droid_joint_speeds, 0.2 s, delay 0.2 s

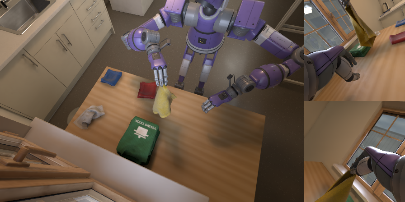R joints 88 46 -38 122 52 -58 31, 552 -73 1212, 53 37 -76, 63 43 64, 0, tips 15 41 125, 22 51 126, 3 51 126, -13 47 122. L joints 85 74 -73 125 62 -27 17, 484 157 983, 28 -25 -93, -69 63 -37, 30, tips 15 -24 124, 21 -69 126, 4 -69 125, -12 -70 121. Torso joints 442. Base. Camera 908 73 1816, -37 -24 -90, -39 92 -8

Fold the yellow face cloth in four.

[0.00, 0.00, 0.00, 0.00, 0.00, 0.00, 0.00, 1.00, 0.000, 0.000, 0.000, 0.000, 0.000, 0.000, 0.000, 0.000, 0.000, 0.000, 0.000, 0.000, 0.00, 0.00, 0.00, 0.00, 0.00, 0.00, 0.00, 0.69, 0.000, 0.000, 0.000, 0.000, 0.000, 0.000, 0.000, 0.000, 0.000, 0.000, 0.000, 0.000, 0.000, 0.000, 0.000, 0.00]
